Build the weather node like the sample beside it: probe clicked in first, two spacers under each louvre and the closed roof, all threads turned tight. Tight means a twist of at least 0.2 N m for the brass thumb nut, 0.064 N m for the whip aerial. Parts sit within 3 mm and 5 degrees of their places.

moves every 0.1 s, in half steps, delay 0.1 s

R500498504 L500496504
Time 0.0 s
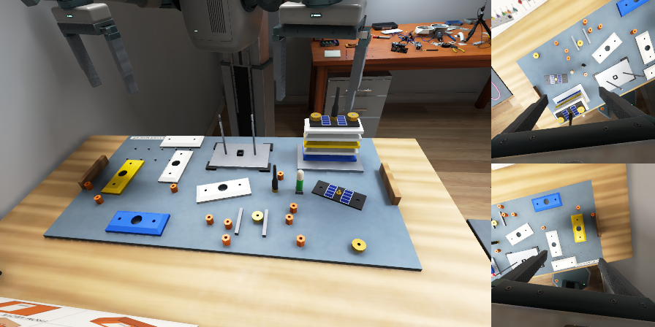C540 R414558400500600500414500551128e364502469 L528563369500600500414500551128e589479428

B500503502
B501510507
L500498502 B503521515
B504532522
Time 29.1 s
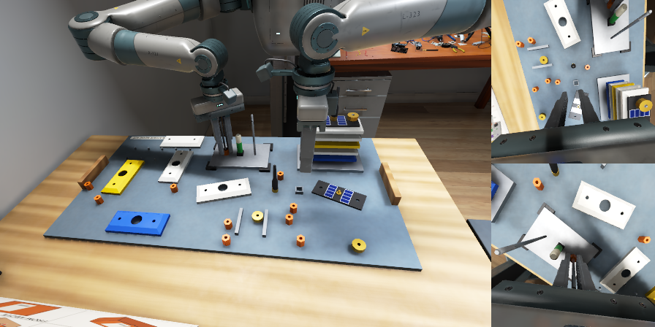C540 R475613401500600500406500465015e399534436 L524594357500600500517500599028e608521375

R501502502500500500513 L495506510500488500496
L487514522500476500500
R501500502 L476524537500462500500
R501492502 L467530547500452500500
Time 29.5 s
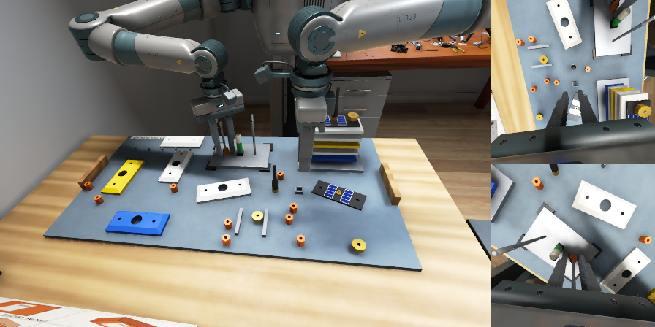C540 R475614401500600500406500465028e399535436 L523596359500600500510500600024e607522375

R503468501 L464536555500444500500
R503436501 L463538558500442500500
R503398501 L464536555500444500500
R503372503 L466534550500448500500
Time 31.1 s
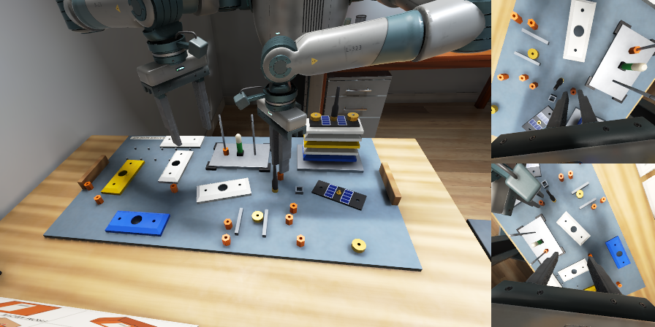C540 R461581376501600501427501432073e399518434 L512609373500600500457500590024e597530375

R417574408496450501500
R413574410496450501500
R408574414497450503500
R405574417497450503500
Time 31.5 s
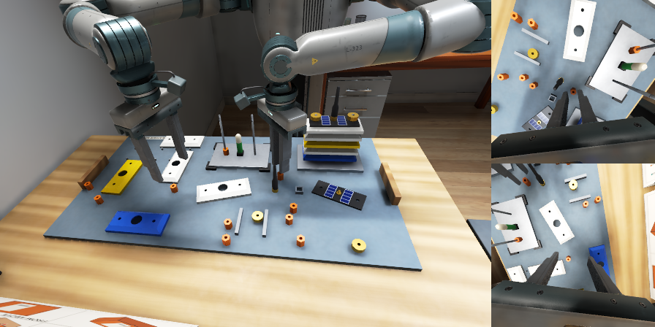C540 R447594360501600501450501413073e401524432 L512609374500600500457500590024e597530375

R404572424497452503500
R407568433498454501500
R421556447498462501500
R440542461496472501500e522520479
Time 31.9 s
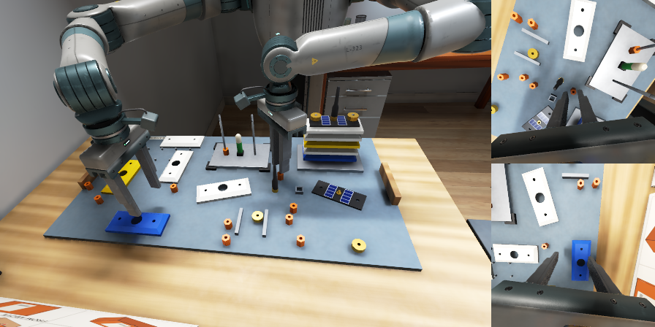C540 R433604349501600501472501404073e404530429 L512609373500600500457500590024e597530375

R463524478497482503500e517506483
R483512490e513506489
Re508502493
hold
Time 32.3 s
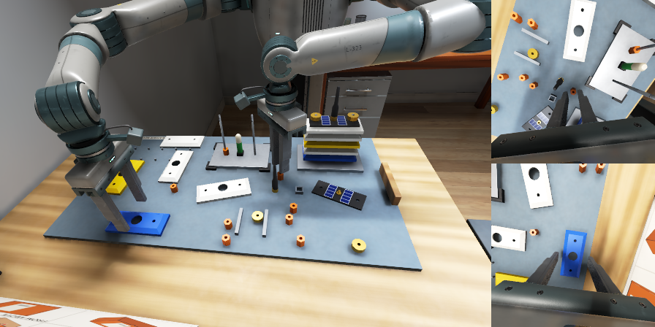C540 R425609343500600500485500401073e407532427 L512609374500600500457500590024e597530375

hold
hold
hold
L501512504500498500500
L501524504
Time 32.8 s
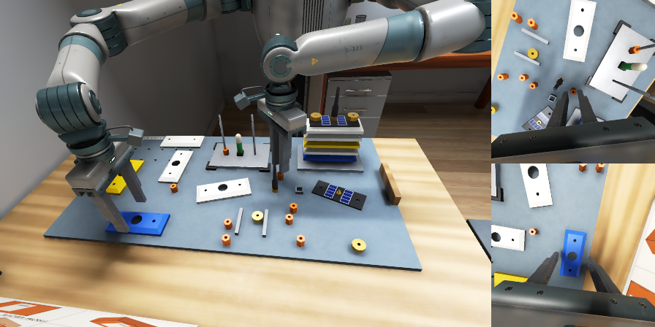C540 R425610343500600500485500401073e407532427 L512609374500600500457500590024e597531375

L501536504
L503538501
L503532501
L503522501
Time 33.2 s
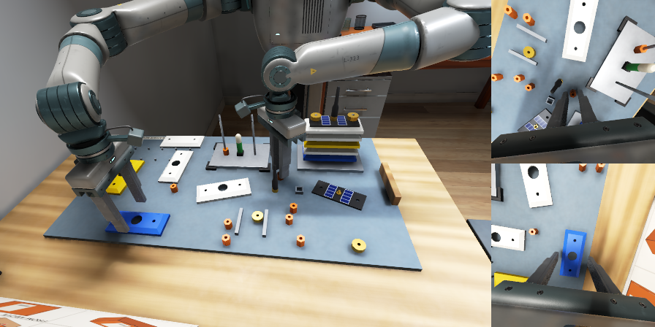C540 R425610343500600500485500401073e407532427 L512614374500600500456500590024e597534375

hold
hold
hold
hold
L501498502500498500485
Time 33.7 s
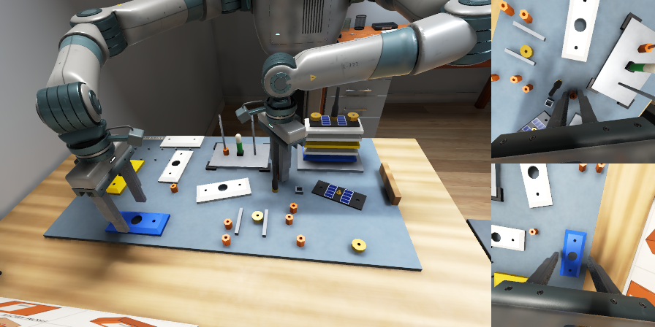C540 R425610343500600500485500401073e407532427 L512616374500600500456500590024e597535375

hold
hold
hold
L503492501
L503482501498500501500
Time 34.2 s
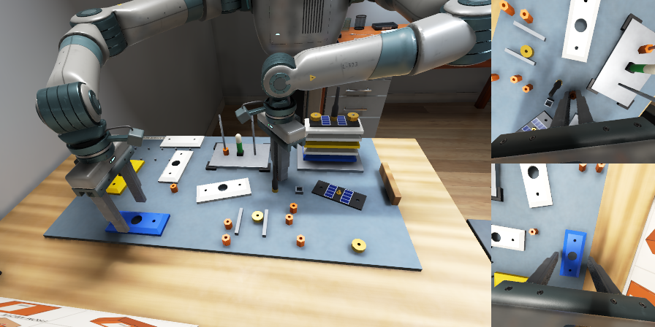C540 R425610343500600500485500401073e407532427 L512616374500600500455500589015e596535375

L503462503498502501504
L500440506e501464497
L493416516500512500500e490448497
L479392534500524500500e478432498
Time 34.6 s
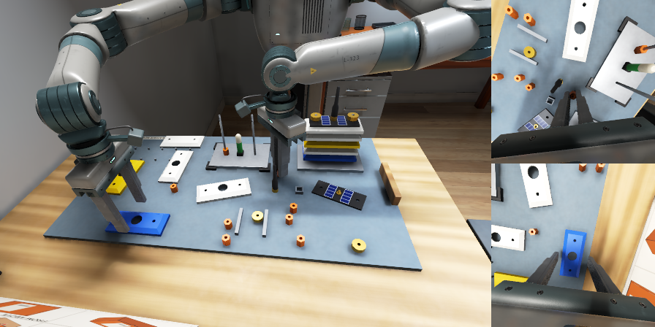C540 R425610343500600500485500401073e407532427 L512612374500600499456500590015e597533375

L469376553500536500500
L462368562500544500500
L462366567502546499500
L462366567502548499500
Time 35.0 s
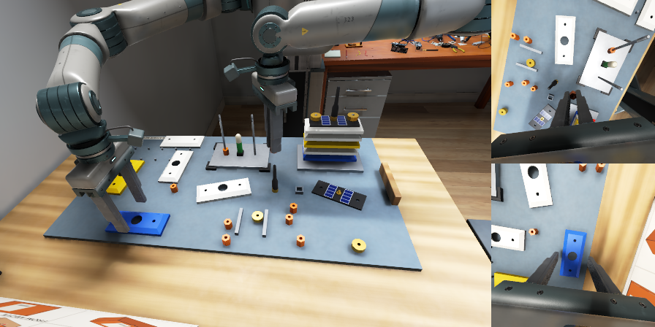C540 R425610343500600500485500401073e407531427 L509597379500600499467501594015e593521375

L461390569502550499500
L457428571500552500500
L460472567500548500500
L466502556500540500500e452500508
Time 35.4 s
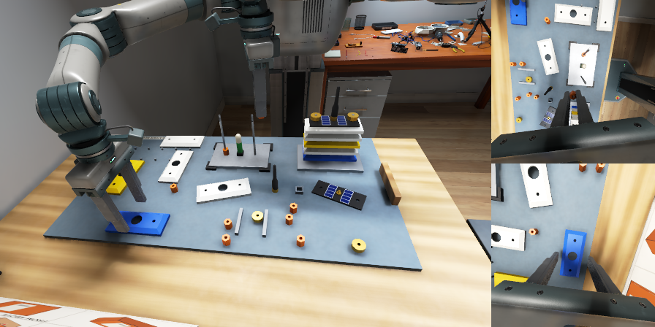C540 R425610343500600500485500401073e407531427 L501576390500600500497500600015e585511376

L477512539500528500500
L489512521
hold
hold
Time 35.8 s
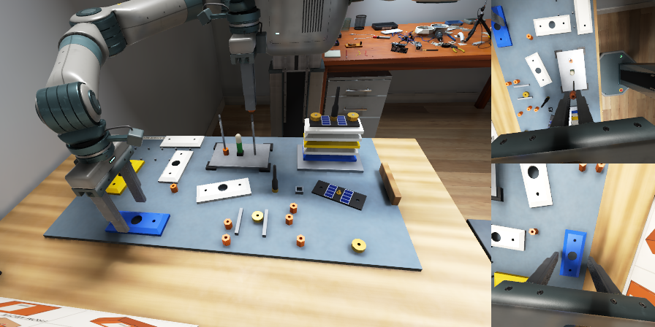C540 R425610343500600500485500401073e407531426 L497577397500600500515500599015e579511378

hold
hold
R500512504 L503502503
R500528504500502500500 L503506503
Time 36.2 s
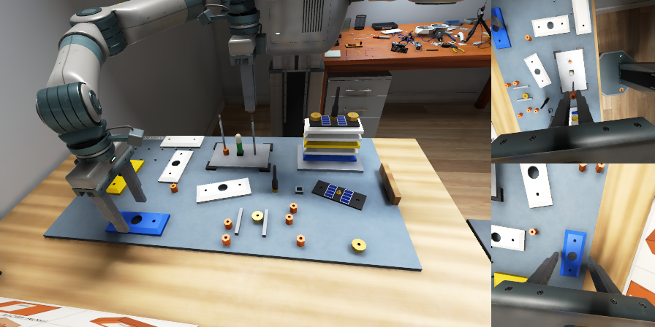C540 R425610343500600500485500401073e407531426 L497577398500600500516500599015e579511377

R500542504 L503510503
R501546504 L503512501
R501536504 L503514501
R503524503 L503518503
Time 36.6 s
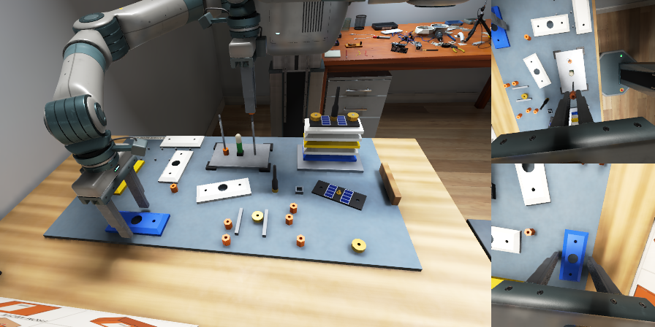C540 R425615344500600500484500401073e407534426 L497579398500600500516500599015e579512377

R503510501 L503528503
R503502501 L503540503
L501560502
L501582502
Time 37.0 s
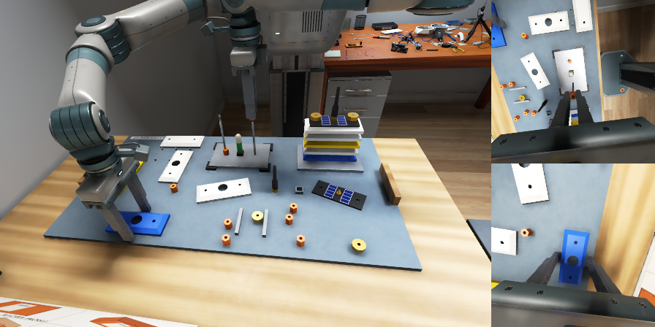C540 R425619344500600500484500401073e408536426 L497584398500600500516500599015e579515377

L503606501
L503620501
L503614501e501574502
L503596503e497560503
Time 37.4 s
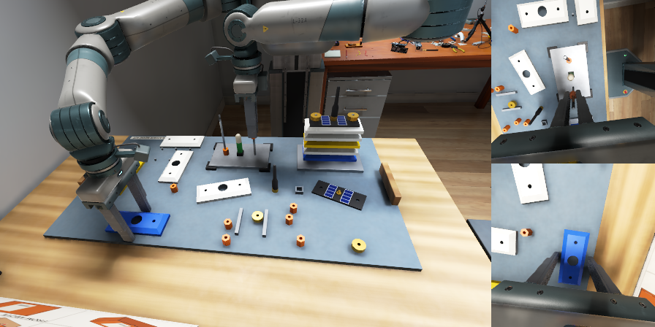C540 R425619344500600500484500401073e408536426 L497600398500600500516500599015e579525377

L503568501e497540503
L503546501
L503526501
L503514501
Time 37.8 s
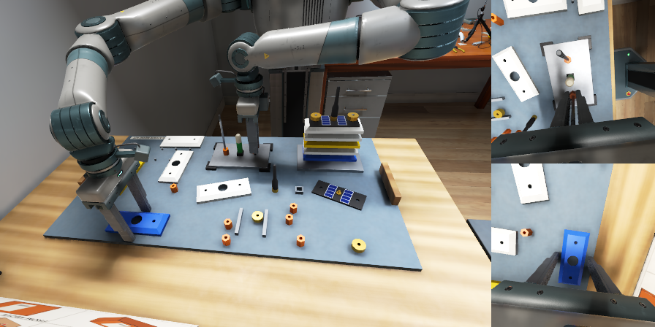C540 R425619344500600500484500401073e408536426 L497612398500600500516500599015e578532377

hold
L501502502
hold
hold
R503498501500500500474 L503500503500500500513
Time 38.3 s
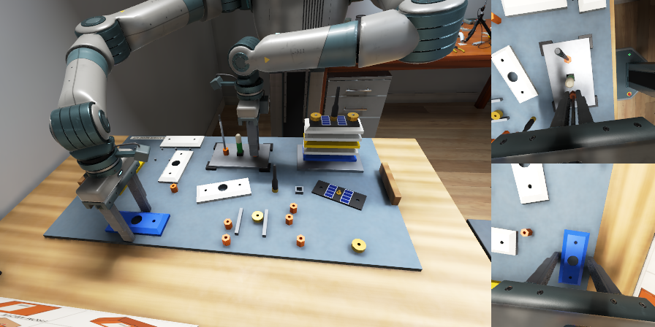C540 R425619344500600500484500401073e408536426 L497613398500600500516500599015e578534377

hold
hold
hold
R503492503 L501482502
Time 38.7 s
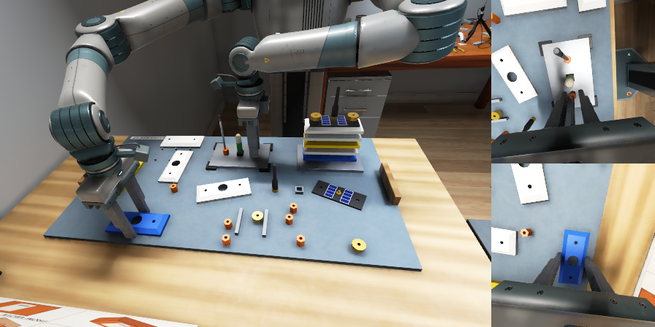C540 R425619344500600500484500401057e408536426 L497614398500600500516500599028e578534377

R503482503 L501454502
R504464505 L501418502
R505444507 L503384501
R521434522 L503362503
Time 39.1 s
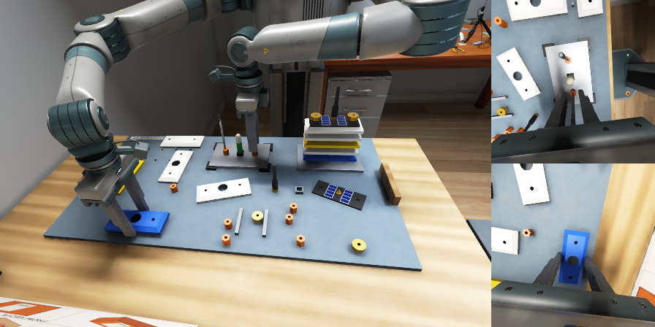C540 R425617344500600500484500401057e407535427 L496608398500600500516500599028e578531377

R547430544 L503350503e504406500
R571432567 L503354503
R587432580e472468528 L503364501
R592432586 L508394482500496500503
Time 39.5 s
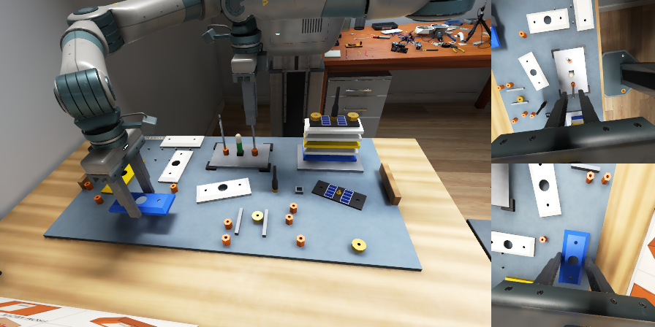C540 R432606350500600499484499401057e404531430 L497584398500600500516500599028e579517377

R595432587 L519434443500488500500
R595434587 L530478407500480500500
R596434587 L537514380500476500500
R596436587 L541538368500474500500
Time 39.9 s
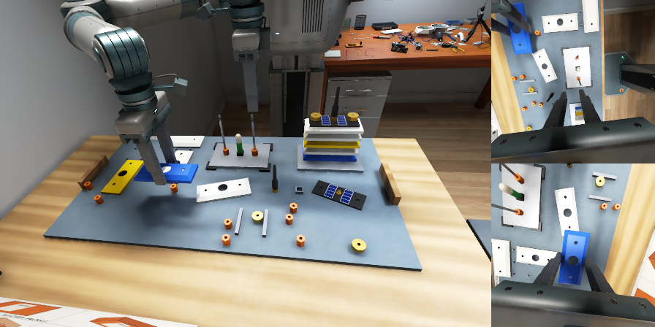C540 R446595363500600499484499401057e400526434 L499574389500600500510500600031e582509377

R595434589e502468499 L542550365500474500500e529530491
R595434589e506466493 L542554365498472501500e536538492
R595434589e512464487 L542556365498472501500e526538494
R597438589e518468480 L540560368498474501500
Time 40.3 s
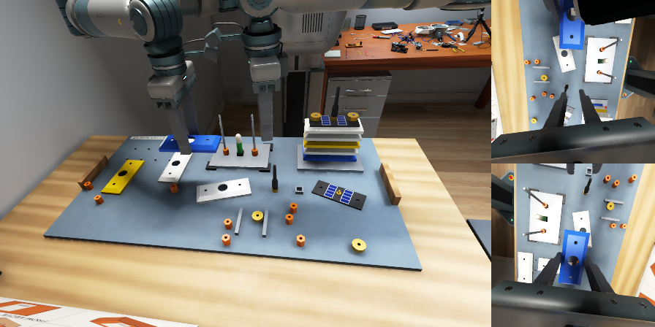C540 R461585377500600499484499401057e399521435 L505581368500600501495499600031e589514376

R599444588e524470473 L540566368498474501500
R596462587e527478470 L538574373498474501500
R591486584e530488467 L537580376496476501500
R581504575 L536584383496476500500
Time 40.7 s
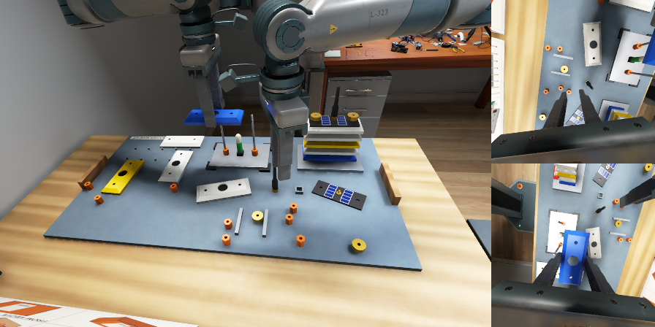C540 R476577390500600499484499401057e402516432 L511592347500600501481499598031e591520375

R565516561 L533584388496478500500
R544516541 L530574402497480499500
R524512523 L524558424498484501500
L516538448
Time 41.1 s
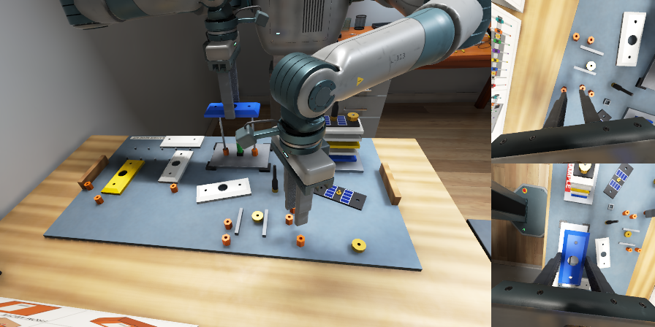C540 R485580399500600500484500401057e406515428 L516605329500600501469499595031e588529375

hold
hold
R503496503 L502500499
hold
